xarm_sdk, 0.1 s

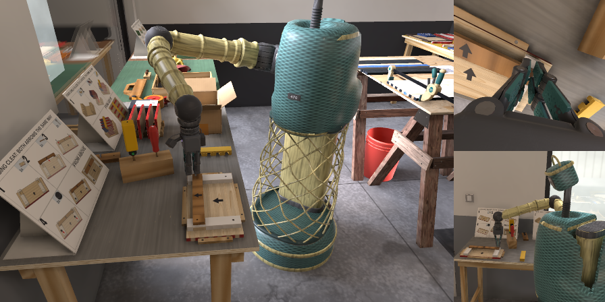R 763 -134 73, 0 0 -100, -66 -75 0, 8. Base. Camera 1473 479 695, -72 -47 -51, -55 83 0
arm.set_servo_cartesian([762.6, -134.3, 72.5, -179.8, 0.1, -41.2])
arm.set_gripper_position(60)
base.move(0.0, 0.0, 0.0)

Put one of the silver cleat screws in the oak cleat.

arm.set_servo_cartesian([762.8, -133.7, 67.2, -179.8, 0.1, -41.2])
arm.set_gripper_position(3)
